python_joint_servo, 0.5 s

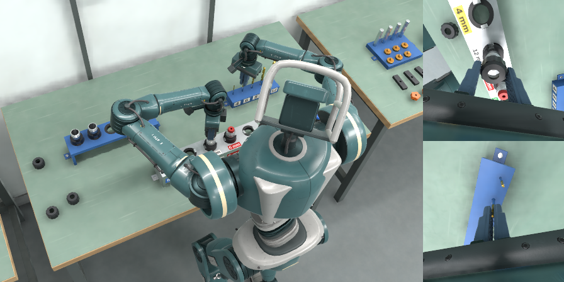R joints 77 32 -84 71 -100 86 -82, 561 -207 892, 0 -1 -100, 86 50 0, 4. L joints 97 25 -100 117 -87 81 151, 350 48 965, 0 0 -100, 87 -49 0, 41. Torso joints 414. Base. Camera -480 543 2307, 49 -29 -82, -44 -90 6
right.servo_j([1.338, 0.563, -1.464, 1.242, -1.754, 1.494, -1.423])
right.gripper.move(0.004)
left.servo_j([1.689, 0.441, -1.744, 2.044, -1.526, 1.416, 2.644])
left.gripper.move(0.041)
torso.move(0.414)
base.move(0.000, 0.000, 0.000)

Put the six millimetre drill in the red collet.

right.servo_j([1.337, 0.562, -1.465, 1.240, -1.754, 1.493, -1.424])
right.gripper.move(0.000)
left.servo_j([1.642, 0.439, -1.780, 2.041, -1.587, 1.377, 2.651])
left.gripper.move(0.032)
